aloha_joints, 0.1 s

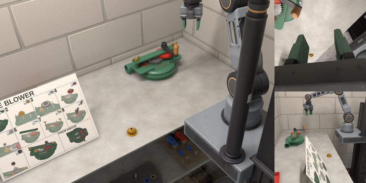R joints 12 18 91 -1 72 37, 509 -98 314, -1 -1 -100, -76 -65 1, 53. Torso joints 583. Base. Camera -552 787 1015, 69 -37 -62, -52 -85 -7
[0.211, 0.309, 1.584, -0.010, 1.253, 0.650, 0.56, 0.583, 0.000, 0.000, 0.000]

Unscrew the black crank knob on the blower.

[0.167, 0.463, 1.429, -0.006, 1.249, 1.103, 0.51, 0.583, 0.000, 0.000, -0.001]
